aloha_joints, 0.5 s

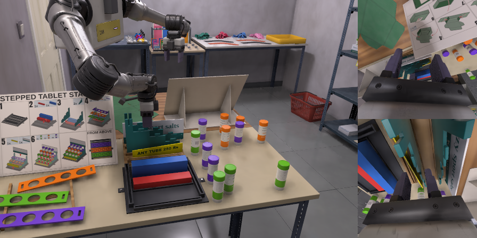R joints 61 43 -106 124 50 -74 -114, 320 -160 157, 1 0 -100, -39 92 0, 33. L joints 58 50 -69 141 74 -103 -12, 327 187 348, 0 0 -100, 99 -13 0, 60. Torso joints 531. Base. Camera 752 -1194 695, -25 87 -42, 96 28 2
[1.011, 0.872, -1.197, 2.453, 1.287, -1.793, -0.215, 0.64, 1.057, 0.751, -1.849, 2.159, 0.878, -1.300, -1.985, 0.35, 0.531, 0.000, 0.000, 0.000]

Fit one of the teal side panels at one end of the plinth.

[1.011, 0.872, -1.197, 2.453, 1.287, -1.793, -0.215, 0.64, 1.056, 0.753, -1.878, 2.160, 0.857, -1.281, -2.064, 0.20, 0.531, 0.000, 0.000, 0.000]
